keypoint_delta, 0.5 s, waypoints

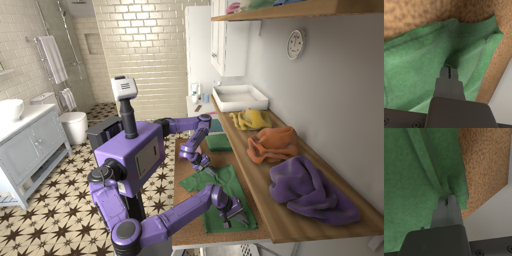R 198 758 566, 64 77 4, 76 -64 5, 2. L 91 758 869, 65 76 4, 76 -65 5, 2. Base. Camera 1647, -2 47 88, 100 3 0

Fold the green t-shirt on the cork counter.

R500498501488511497511492499 L500500500515487501486512499 B500500500
